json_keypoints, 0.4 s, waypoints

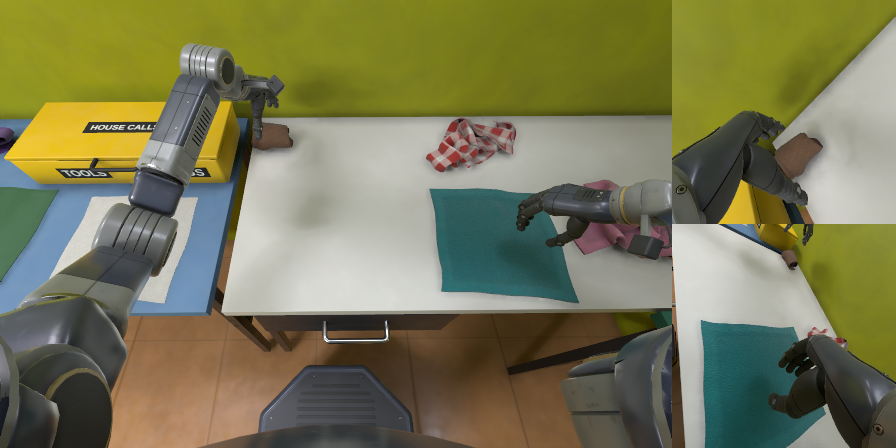R 403 -396 888, 0 0 -100, 70 71 0, 40, tips 15 19 125, 21 75 125, 4 74 125, -13 75 122, -28 77 109. L 712 168 912, 7 -1 -100, -97 22 -7, 94, tips 15 8 124, 21 -102 126, 4 -101 126, -13 -102 121, -27 -98 106. Base. Head 0 58. Camera 103 -1 1405, 53 0 -85, 0 -100 0
{"right": {"points": [403.5, -396.2, 1008.5, 381.8, -417.6, 888.6, 424.1, -374.9, 888.4], "thumb": [14.8, 19.2, 124.7], "index": [21.4, 74.5, 125.4], "middle": [4.2, 74.2, 125.4], "ring": [-12.9, 75.2, 121.8], "little": [-27.8, 76.9, 109.1]}, "left": {"points": [704.2, 169.1, 1031.5, 656.5, 180.8, 907.9, 767.8, 155.0, 915.6], "thumb": [14.9, 8.1, 124.2], "index": [21.3, -101.5, 125.6], "middle": [3.7, -101.2, 125.8], "ring": [-12.7, -102.4, 121.4], "little": [-27.2, -97.7, 105.7]}, "base": [0.0, 0.0, 0.000], "head": [-0.001, 1.012]}

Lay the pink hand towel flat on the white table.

{"right": {"points": [403.5, -395.9, 1008.5, 381.8, -417.5, 888.7, 424.2, -374.8, 888.4], "thumb": [14.9, 19.3, 124.7], "index": [21.4, 74.6, 125.3], "middle": [4.3, 74.9, 125.4], "ring": [-13.0, 75.4, 121.9], "little": [-27.7, 77.1, 109.0]}, "left": {"points": [597.3, 180.2, 1053.4, 542.2, 194.4, 933.1, 653.8, 166.1, 933.7], "thumb": [15.0, 8.1, 124.2], "index": [21.2, -101.8, 125.9], "middle": [3.8, -101.0, 125.8], "ring": [-12.6, -102.8, 122.0], "little": [-27.7, -100.6, 104.0]}, "base": [-0.1, -0.1, 0.000], "head": [0.001, 1.012]}
